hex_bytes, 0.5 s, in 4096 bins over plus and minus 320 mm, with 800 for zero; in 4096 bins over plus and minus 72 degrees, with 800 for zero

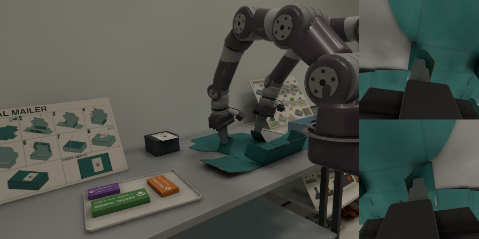R 339 295 1085, -30 95 2, 81 25 53, 0. L 162 294 969, 11 95 28, 81 -25 53, 0. Base. Camera 1153, -1 20 98, 100 7 0

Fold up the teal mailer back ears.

7D17899047F18037FEFFF7CF8759018157FA802FFF800800800
